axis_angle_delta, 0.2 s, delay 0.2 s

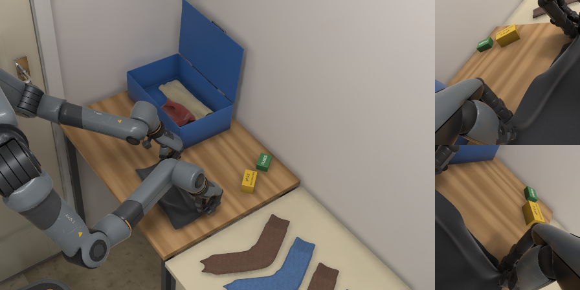R 596 -191 833, -13 -3 -99, 97 19 -13, 0, tips 15 37 124, 24 50 125, 6 50 126, -13 48 121. L 595 20 830, -14 3 -99, -93 34 14, 0, tips 16 -39 124, 24 -51 125, 6 -48 125, -13 -47 121. Base. Camera -67 -1134 2242, 42 57 -70, 84 -54 7

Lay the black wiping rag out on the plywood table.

right position: 0.2 0.6 -1.0; rotation: 0.15 -0.99 -0.02 3.4; thumb: 0.6 3.1 -1.4; index: -0.2 -1.8 -0.8; middle: 0.0 -1.2 -0.7; ring: -0.1 0.1 0.0
left position: 0.3 0.8 -1.0; rotation: -0.25 -0.97 0.02 3.5; thumb: 0.4 -3.1 -1.4; index: -0.2 1.9 -0.9; middle: 0.0 1.0 -0.5; ring: -0.1 0.0 0.0
base: 0.0 0.0 0.0
